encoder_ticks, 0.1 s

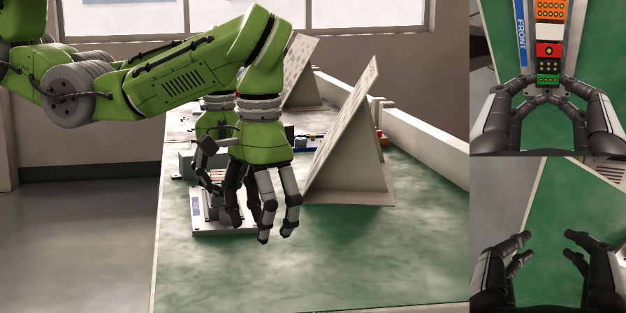R joints 49 -35 92 55 121 147 -25, 316 -471 109, 0 1 -100, -11 99 1, 52, tips 18 -34 147, 18 34 146, -18 34 147, -18 -33 146. L joints -51 1 63 42 50 -134 -96, 378 -178 72, 0 -1 -100, 95 -30 1, 28, tips 18 22 146, 18 -22 146, -18 -6 141, -18 6 141. Torso joints 693. Base. Camera -33 -1210 412, 38 89 -24, 92 -40 -3
2609,1649,3094,2677,3420,3723,1761,52,18,-34,147,18,34,146,-18,34,147,-18,-33,146,1462,2064,2767,2525,2616,525,951,28,18,22,146,18,-22,146,-18,-6,141,-18,6,141,693,0,0,2048

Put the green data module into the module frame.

2608,1649,3093,2677,3420,3723,1761,52,18,-34,147,18,34,147,-18,34,147,-18,-34,146,1462,2064,2766,2525,2616,525,948,13,18,8,141,18,-3,139,-18,0,138,-18,0,138,693,0,0,2048
